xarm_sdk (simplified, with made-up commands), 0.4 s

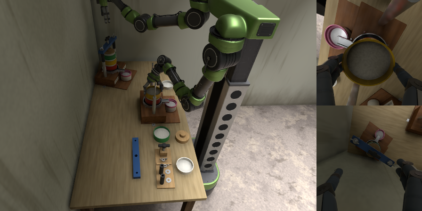R 661 -642 514, 0 0 -100, -34 94 0, 124, tips 0 -71 146, 12 70 147, -12 70 147. L 323 -174 184, -1 0 -100, 95 30 -1, 104, tips 0 60 145, 12 -61 147, -12 -61 147. Base. Camera 454 1000 1135, -11 -73 -68, -99 10 6
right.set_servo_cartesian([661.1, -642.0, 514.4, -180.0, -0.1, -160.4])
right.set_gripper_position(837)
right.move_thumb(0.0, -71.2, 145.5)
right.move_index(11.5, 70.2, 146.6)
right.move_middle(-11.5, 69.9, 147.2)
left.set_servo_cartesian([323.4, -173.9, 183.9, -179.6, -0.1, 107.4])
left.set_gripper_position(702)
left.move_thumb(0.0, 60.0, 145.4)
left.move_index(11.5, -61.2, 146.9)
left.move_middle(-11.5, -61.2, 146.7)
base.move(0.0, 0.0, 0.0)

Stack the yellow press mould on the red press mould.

right.set_servo_cartesian([660.9, -642.2, 514.3, -180.0, -0.1, -160.4])
right.set_gripper_position(834)
right.move_thumb(0.0, -71.1, 145.6)
right.move_index(11.5, 69.6, 146.2)
right.move_middle(-11.5, 70.0, 147.1)
left.set_servo_cartesian([323.6, -174.2, 194.0, -179.6, -0.2, 107.3])
left.set_gripper_position(750)
left.move_thumb(0.0, 64.5, 145.2)
left.move_index(11.5, -65.2, 146.8)
left.move_middle(-11.5, -65.3, 146.6)
base.move(-0.1, -0.1, 0.0)
